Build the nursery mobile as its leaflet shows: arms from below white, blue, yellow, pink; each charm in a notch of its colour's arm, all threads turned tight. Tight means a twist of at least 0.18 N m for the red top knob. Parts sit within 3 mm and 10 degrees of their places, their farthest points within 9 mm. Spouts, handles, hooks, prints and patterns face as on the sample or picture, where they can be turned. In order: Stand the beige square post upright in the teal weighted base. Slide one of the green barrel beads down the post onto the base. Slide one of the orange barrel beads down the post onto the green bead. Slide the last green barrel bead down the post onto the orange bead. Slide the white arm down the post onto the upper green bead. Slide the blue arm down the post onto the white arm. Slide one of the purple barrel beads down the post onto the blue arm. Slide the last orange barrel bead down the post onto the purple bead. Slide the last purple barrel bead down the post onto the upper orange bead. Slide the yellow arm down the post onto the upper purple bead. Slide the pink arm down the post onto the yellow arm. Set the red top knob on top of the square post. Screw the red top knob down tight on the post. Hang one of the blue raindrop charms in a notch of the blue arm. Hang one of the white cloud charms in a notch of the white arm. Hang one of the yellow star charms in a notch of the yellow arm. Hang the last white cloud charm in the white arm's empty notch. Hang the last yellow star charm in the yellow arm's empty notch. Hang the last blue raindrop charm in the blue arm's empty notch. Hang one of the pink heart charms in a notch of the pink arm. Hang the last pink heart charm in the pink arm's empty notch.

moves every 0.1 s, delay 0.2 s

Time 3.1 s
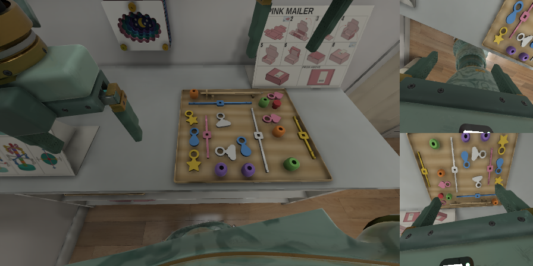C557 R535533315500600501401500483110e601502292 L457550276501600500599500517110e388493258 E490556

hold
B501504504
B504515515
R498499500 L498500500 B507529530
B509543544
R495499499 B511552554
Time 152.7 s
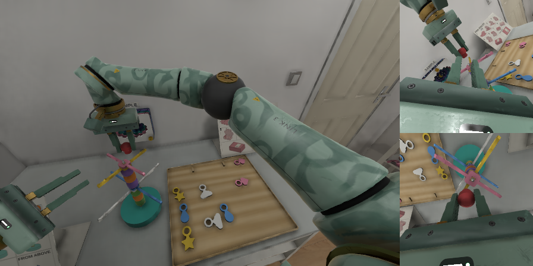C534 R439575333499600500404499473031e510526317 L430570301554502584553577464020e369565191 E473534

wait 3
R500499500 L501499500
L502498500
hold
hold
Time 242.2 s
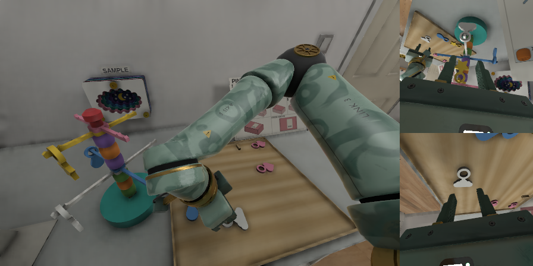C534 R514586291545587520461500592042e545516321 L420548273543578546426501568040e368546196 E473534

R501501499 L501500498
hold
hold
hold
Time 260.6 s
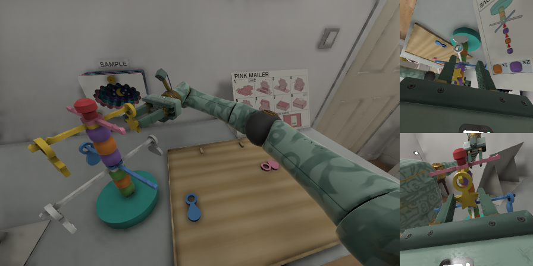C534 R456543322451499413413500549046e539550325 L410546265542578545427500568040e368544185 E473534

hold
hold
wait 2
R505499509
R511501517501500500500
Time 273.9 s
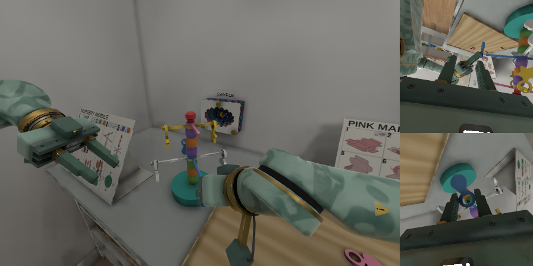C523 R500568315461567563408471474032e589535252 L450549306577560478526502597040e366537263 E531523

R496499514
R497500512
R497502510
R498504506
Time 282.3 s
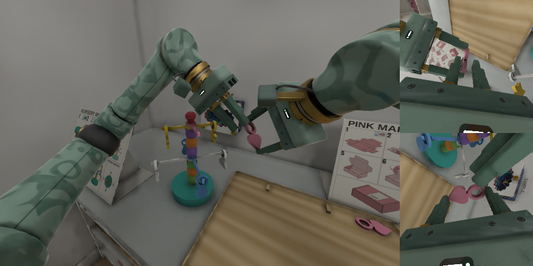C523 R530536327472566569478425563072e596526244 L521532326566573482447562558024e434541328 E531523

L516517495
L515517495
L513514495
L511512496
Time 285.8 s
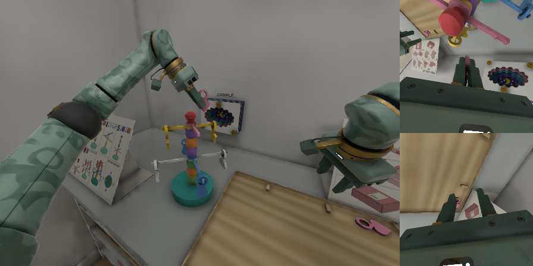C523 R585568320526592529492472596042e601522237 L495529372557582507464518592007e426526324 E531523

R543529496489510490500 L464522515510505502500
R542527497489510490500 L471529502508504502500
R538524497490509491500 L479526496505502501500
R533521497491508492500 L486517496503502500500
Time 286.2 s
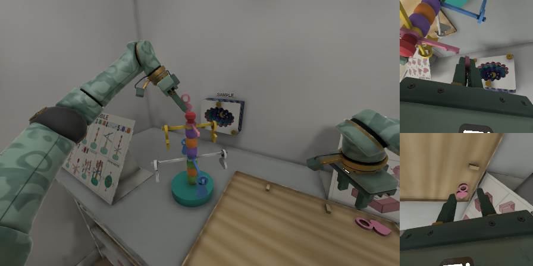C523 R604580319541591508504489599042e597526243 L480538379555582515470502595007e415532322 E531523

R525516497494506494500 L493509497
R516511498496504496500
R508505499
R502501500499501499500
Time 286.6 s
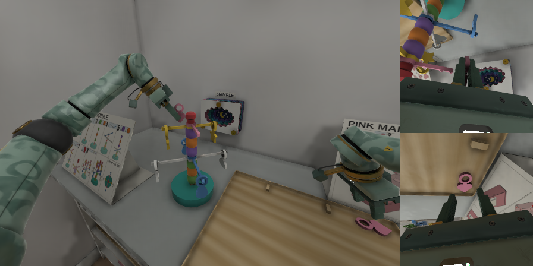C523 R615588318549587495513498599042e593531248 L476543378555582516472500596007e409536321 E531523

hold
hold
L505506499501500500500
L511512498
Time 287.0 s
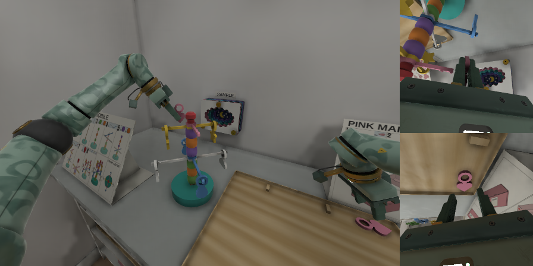C523 R616588318550587494514499599042e592531249 L476543378555582516472500596007e410536321 E531523

L513514495
L512511492500499501500
L508507489
L505502486
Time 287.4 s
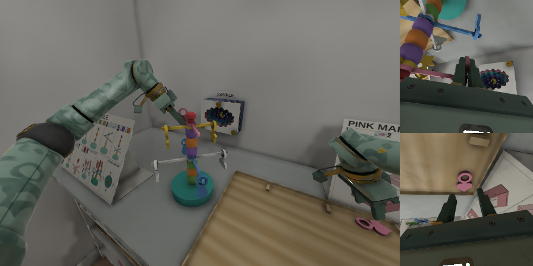C523 R616588318550587494514499599042e592531249 L480548377555582517472499596007e410538321 E531523

L503500486
L503501488
L502503492
L500504497
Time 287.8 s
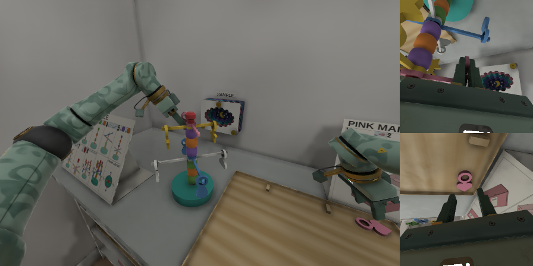C523 R616588318550587494514499599042e592531249 L483549372554582518471498596007e408540321 E531523

L499503499
hold
hold
hold
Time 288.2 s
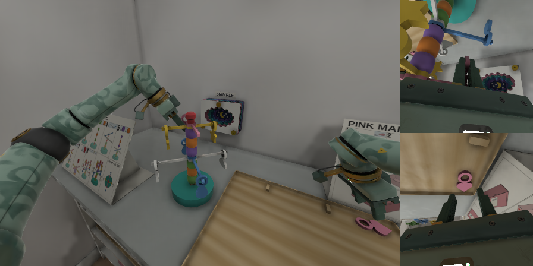C523 R616588318550587494514499599042e592531249 L483551371554582517471499596007e407541320 E531523

L500499500501500500517
hold
L500499499
hold
hold
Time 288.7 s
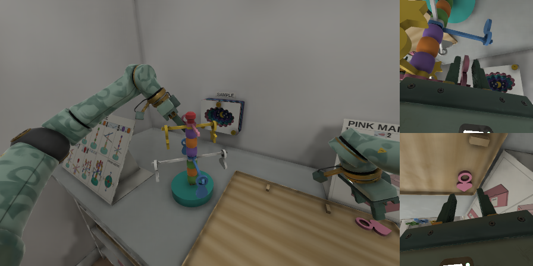C523 R616588318550587494514499599042e592531249 L483551371554582518471498596024e407541320 E531523

hold
hold
hold
hold
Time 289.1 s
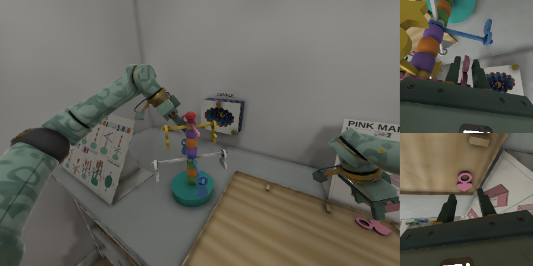C523 R616588318550587494514499599042e592531249 L483551371554582518471498596024e407541320 E531523

hold
L499499499
L496494498
L492488497
L489482496
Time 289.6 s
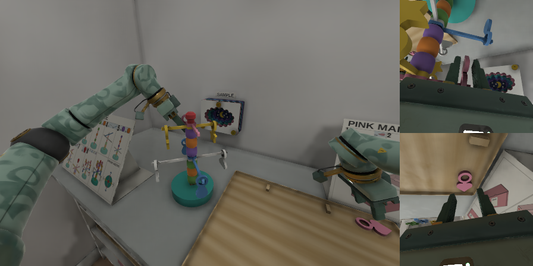C523 R616588318550587494514499599042e592531249 L483551371554582518471498596024e407541320 E531523

L487480495
L488483495
L490487496
L495492498
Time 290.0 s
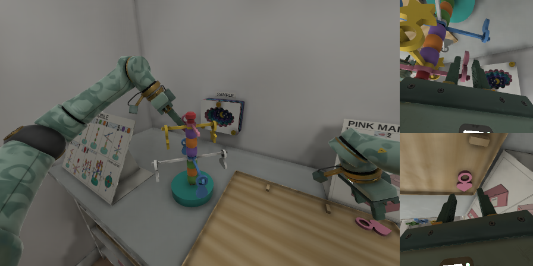C523 R616588318550587494514499599042e592531249 L479544370554582518471498596024e405538319 E531523

hold
hold
hold
R503509499500499500500
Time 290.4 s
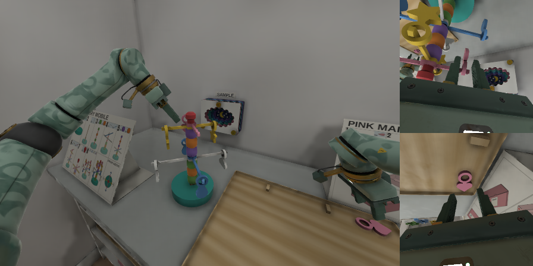C523 R616588318550587494514499599042e592531249 L476541369554582518471498596024e405537318 E531523

R507520499
R509526499500499500500
R508526499
R505521499 L499499499
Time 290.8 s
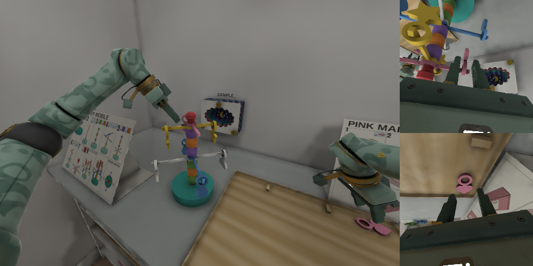C523 R617594318550587494513499599042e593536249 L476541369554582518471498596024e405537319 E531523

R502515499
R500507499
hold
hold
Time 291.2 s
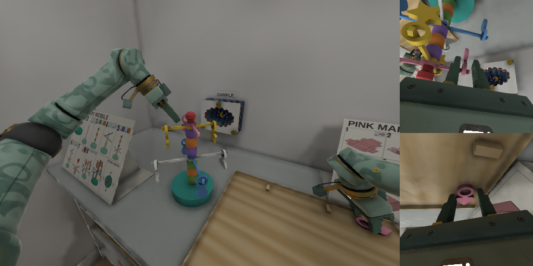C523 R619602318550587494513499599042e594539250 L476541369554582518471498596024e405537318 E531523

R500499500501499500460
R500500500500499500460
R500499499500500500460
hold
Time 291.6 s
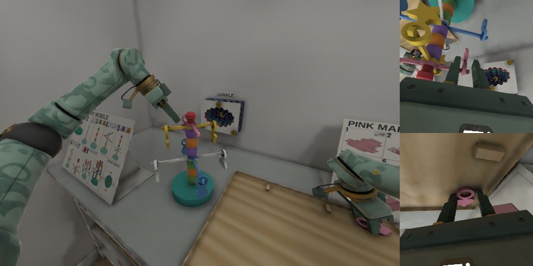C523 R619602318550587495512499599033e594540249 L476541369554582518471498596024e405537318 E531523

hold
hold
R499488500 L490497498500502498500
R496476500501501501500 L479494497499504495500
R482470500505503504500e505484493 L467491496499507492500
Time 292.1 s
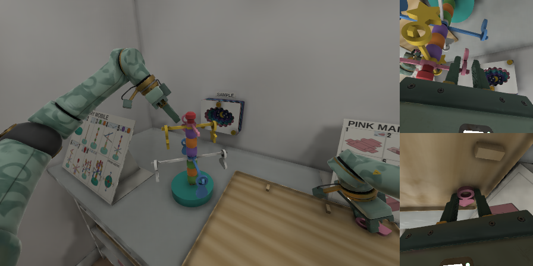C523 R619602318550587495512499599032e594539249 L476541369554582518472498596024e403537318 E531523

R467472500509505508500 L459489495499508491500
R458475501512507511500 L454488494500509490500
R453477502513508512500 L452487493500510490500
R451479502514508512500 L454488493499509490500
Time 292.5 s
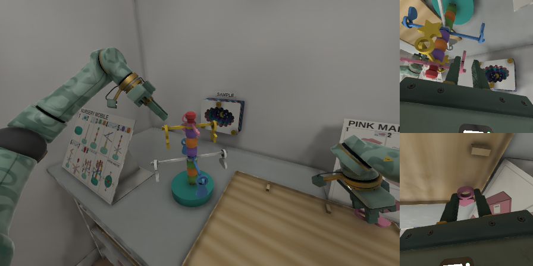C523 R610590318543590501517491598032e597531245 L462537367565575511481502598024e394539312 E531523

R450480502514507513500 L460489494499508491500
R451480502514507513500 L470492496499506494500
R451479503514508513500 L480495497500504496500
R451479503513508513500 L490498498
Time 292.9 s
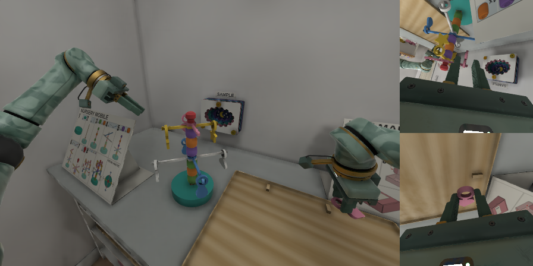C523 R592583319529595514529477593032e600529242 L445533365575566502493505600024e390540308 E531523

R451479503513508513500e502506500 L497499499
R451479503514508512500
R452479503514508512500
R451478502514507513500
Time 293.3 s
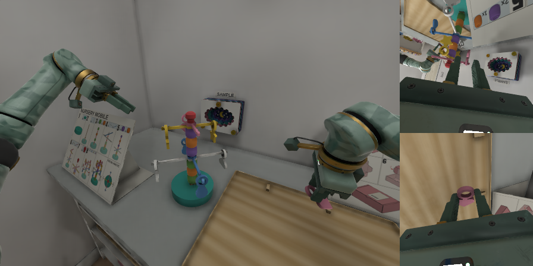C523 R569573320513594532547466582032e601530241 L440531364578563499497505600024e389540308 E531523

R452477502514507513500
R453477503514507512500
R452477503514508512500
R452478503514508512500
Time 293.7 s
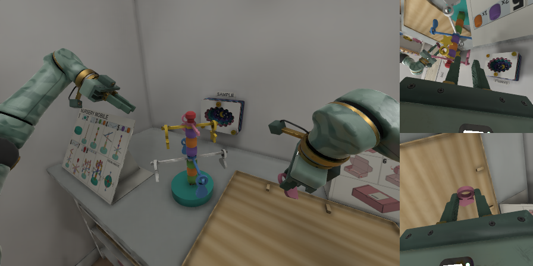C523 R549563321501587550562460568032e598531244 L440531364577563499497505600024e389539308 E531523

R453477502514507512500
R453477502514507513500e482505515
R453476502514508513500e478501516
R454476502514508512500e475488513
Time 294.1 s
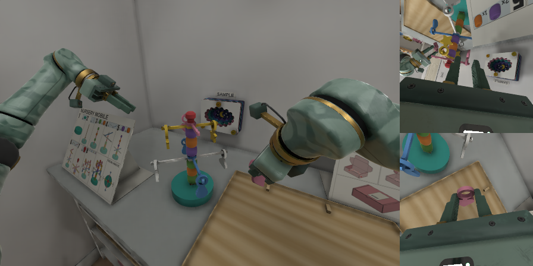C523 R528554323493574567575460552032e591532250 L440531364577563499497505600024e389539308 E531523

R454476502514507512500e474475508
R458477502513507511500e474472505
R463480501511506510500e474473503
R472484501508505508500e480476500
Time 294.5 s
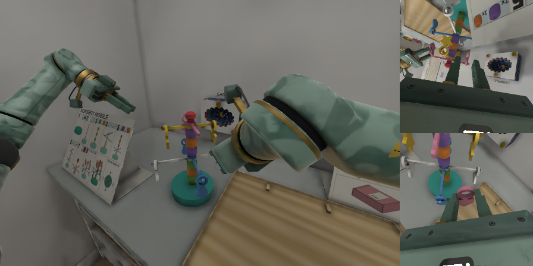C523 R509544324490558581587466535032e580524254 L440532364577563499497505600024e389540308 E531523

R481489500506503506500e485483499
R491494499e492491499
Re498496499
hold
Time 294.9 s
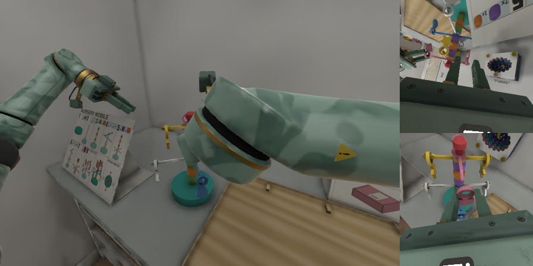C523 R499539324490548587592471527032e574517254 L440532364577563499497505600024e390540308 E531523

hold
R499499507e496497500
R497498513e492494500
R496498515e492496501
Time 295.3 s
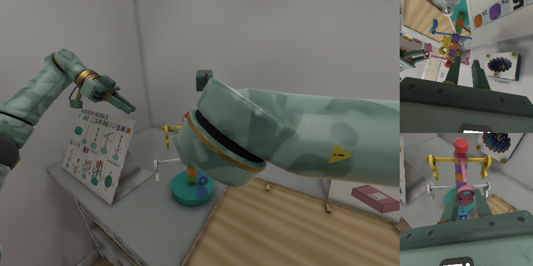C523 R498538325489548587592472526032e573516254 L440532364577563499497505600024e389540308 E531523

R496499513
R497499512
R497501510
R498503506
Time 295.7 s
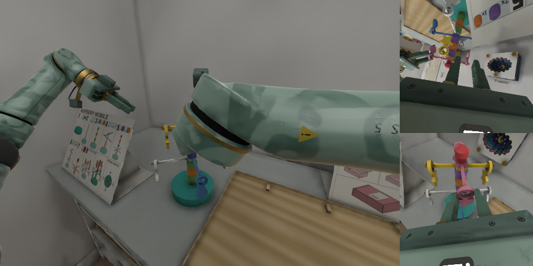C523 R496538330490548587592472526032e570515255 L440531364577563499497505600024e389539308 E531523

R499505502
hold
hold
hold
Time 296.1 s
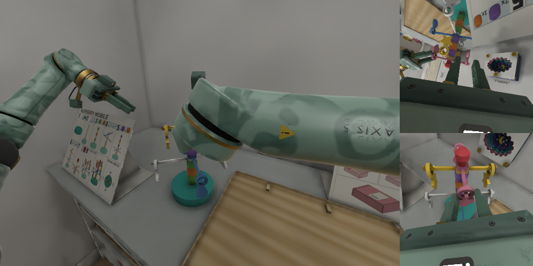C523 R496539333490548587592472526032e569517256 L440532364577563499497505600024e389540308 E531523

R500499499500500500513
hold
hold
hold
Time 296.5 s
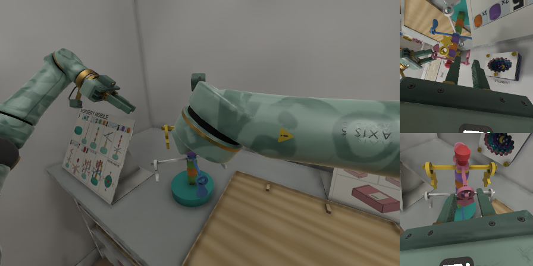C523 R496540333489548587592472526045e568517256 L440532364577563499497505600024e389540308 E531523

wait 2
R501497492
R503495483
R505493476
R505494474500500500505
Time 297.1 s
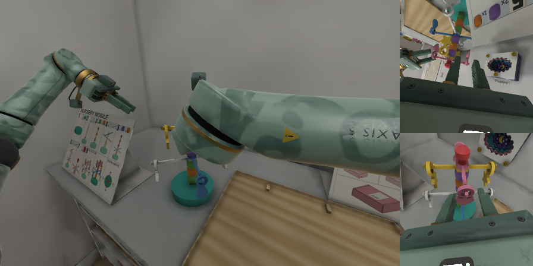C523 R496539330490547587592472526045e570515255 L440532364577563499497505600024e389540308 E531523

R504496478
R504498483
R502499490
hold
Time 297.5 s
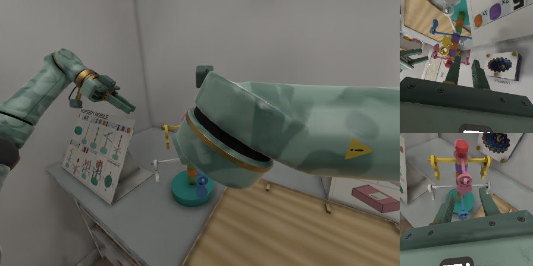C523 R498537322489547587592472526050e573512252 L440532364577563499497505600024e389540308 E531523

hold
hold
hold
hold
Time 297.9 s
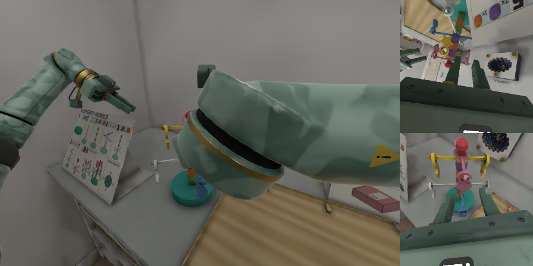C523 R498537320490548587592472526050e574512251 L440532364577563499497505600024e389540308 E531523

hold
hold
hold
hold
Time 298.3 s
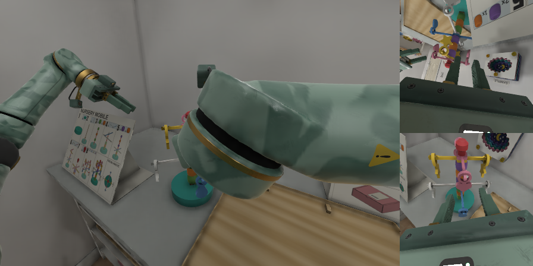C523 R498537320490548587592472526050e574512251 L440532364577563499497505600024e389540308 E531523

hold
hold
hold
hold
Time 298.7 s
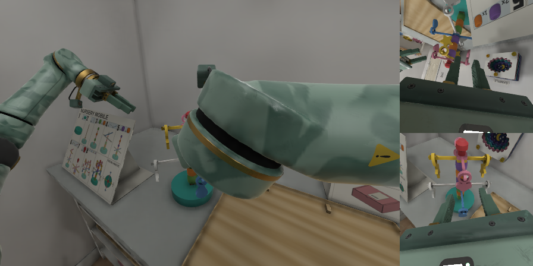C523 R498537320490548587592472526050e574512251 L440532364577563499497505600024e389540308 E531523

done
